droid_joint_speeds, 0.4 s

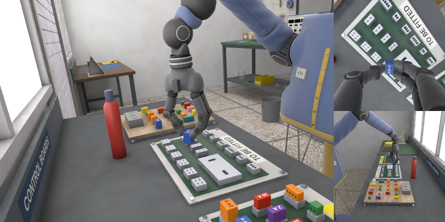R joints 133 -3 -124 91 -53 44 47, 729 183 1054, -2 0 -100, -74 67 2, 17, tips 0 -20 175, 15 19 177, -15 19 177. Torso joints 577. Base. Camera 932 838 1330, -21 -93 -30, -96 25 -11

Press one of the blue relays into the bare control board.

[-0.04, -0.45, -0.12, -0.52, 0.11, 0.30, -1.03, 0.99, 0.000, 0.000, 0.000, 0.000, 0.000, 0.000, 0.000, 0.000, 0.000, 0.002, 0.000, 0.000, 0.000]
